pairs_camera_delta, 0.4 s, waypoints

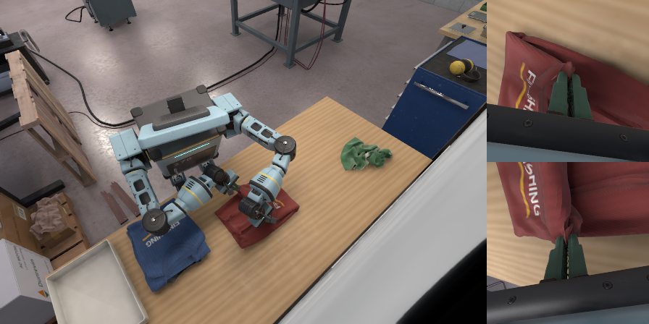R -33 134 1260, 47 40 79, -64 77 -2, 4. L 123 270 1166, 47 41 78, -63 78 -2, 4. Base. Camera 1207, -3 -60 -80

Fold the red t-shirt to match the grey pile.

R: position x=-35 y=+34 z=-4 rotation rx=+3.3 ry=+4.3 rz=-5.7 grip=-1 | L: position x=-31 y=+30 z=-5 rotation rx=+4.2 ry=+4.3 rz=-5.2 grip=-2 | base forward=+0 left=+0 turn_left=+0.0
